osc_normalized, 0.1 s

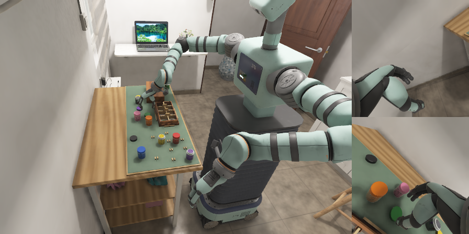R 550 -177 77, 0 1 -100, 100 -7 0, 50, tips 13 8 104, 20 70 105, 5 70 105. L 442 438 146, 0 -1 -100, -90 -43 0, 50, tips 12 -8 104, 20 -70 105, 5 -70 105. Base. Camera 617 729 695, -20 -77 -60, -98 21 6

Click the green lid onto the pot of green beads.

[0.000, -0.012, -0.054, -0.001, -0.004, -0.117, -0.24, 0.000, 0.000, 0.000, 0.000, 0.000, 0.000, 0.000, 0.000, 0.000, 0.000, 0.000, 0.000, 0.000, 0.000, 0.000, -0.26, 0.000, 0.000, 0.000, 0.000, 0.000, 0.000, 0.000, 0.000, 0.000, 0.000, 0.000, 0.000]
